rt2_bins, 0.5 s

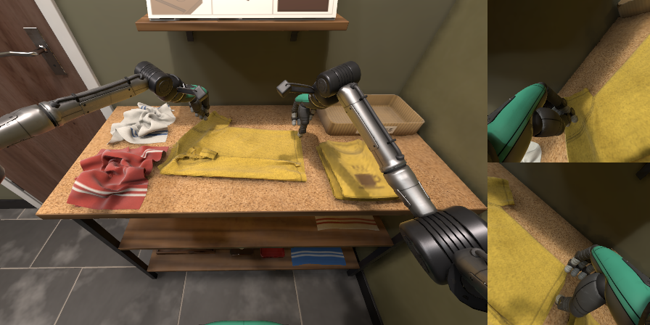R 648 -167 879, -1 0 -100, 100 5 -1, 42, tips 15 18 124, 21 75 125, 4 75 125, -13 76 122, -28 77 109. L 701 130 880, 13 -6 -99, -90 40 -15, 0, tips 15 -57 119, 22 -47 124, 5 -48 124, -13 -51 122, -27 -53 110. Base. Head 0 38. Camera 155 0 1256, 68 0 -74, 0 -100 0

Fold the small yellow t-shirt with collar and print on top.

0 128 128 128 128 128 128 144 128 128 128 128 128 128 128 128 128 128 128 128 128 128 128 128 128 128 128 128 128 254 127 131 130 128 126 129 128 128 128 128 128 128 128 128 128 174 127 129 128 128
